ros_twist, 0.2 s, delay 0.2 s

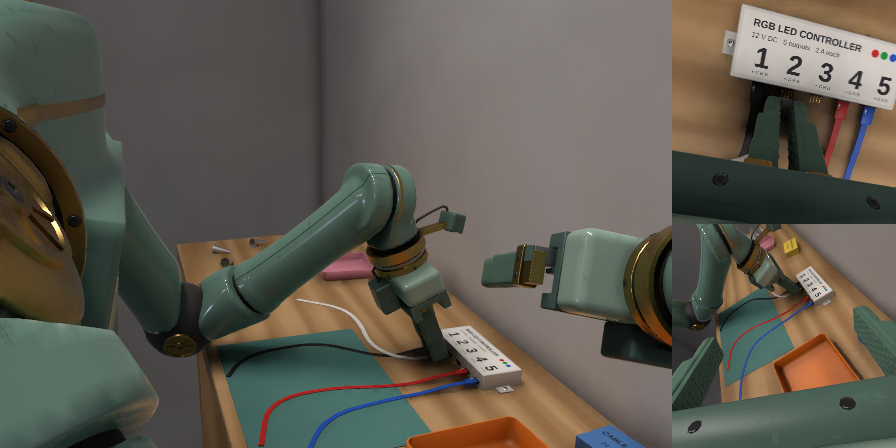R 485 -76 218, 14 92 -37, 95 -23 -23, 110. L 526 240 20, 37 -1 -93, 0 -100 1, 9. Camera 184 -483 403, 28 92 -27, 96 -29 0

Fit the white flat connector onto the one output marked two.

right_twist: {linear: {x: 0.000, y: 0.000, z: 0.000}, angular: {x: 0.00, y: 0.00, z: 0.00}}
right_gripper: {position: 0.110}
left_twist: {linear: {x: 0.020, y: 0.002, z: 0.000}, angular: {x: 0.00, y: 0.00, z: 0.00}}
left_gripper: {position: 0.000}
